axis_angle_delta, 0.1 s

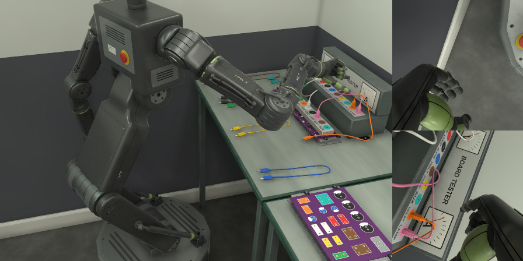R 604 -443 991, 51 -76 -41, 83 56 -1, 71, tips 15 -12 123, 15 106 124, 7 43 74, -10 40 66, -21 39 60. L -161 303 439, -69 -32 -65, -40 -59 71, 36, tips 15 -21 124, 21 -72 126, 4 -73 125, -12 -73 122, -27 -75 109. Base. Camera -649 -1121 1668, 52 65 -55, 77 -63 -1

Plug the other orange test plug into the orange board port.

right position: -0.4 0.1 -0.1; rotation: 0.79 0.59 0.17 1.5; gripper: 4.7; thumb: 0.0 1.7 0.2; index: 0.0 -1.8 0.2; middle: 0.0 0.0 0.0; ring: 0.0 0.0 0.0; little: 0.0 0.0 0.0
left position: 0.0 0.0 0.0; gripper: 3.7; thumb: 0.0 0.0 0.0; index: 0.0 0.0 0.0; middle: 0.0 -0.1 0.0; ring: 0.0 0.0 0.0; little: 0.0 -0.1 0.0
base: 0.0 0.0 0.0
